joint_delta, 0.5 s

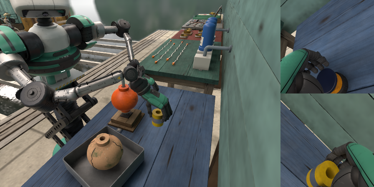R joints 71 11 -55 68 37 -70 27, 660 2 903, 0 1 -100, 95 31 1, 41, tips 15 17 124, 21 74 126, 4 72 126, -12 65 122, -28 67 109. L joints 95 78 -123 121 26 -54 92, 439 331 766, -1 0 -100, -94 -33 1, 72, tips 15 -4 125, 21 -91 126, 4 -90 126, -12 -90 121, -27 -89 109. Torso joints 236. Base. Camera 868 -473 1335, -45 72 -53, 86 51 -3

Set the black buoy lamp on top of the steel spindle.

R549529529674565347527486t502529492i499483496m501488496r500501500l500500500 L464472495469460519545459t500481500i500520500m500520500r500520500l500518500 B500500500
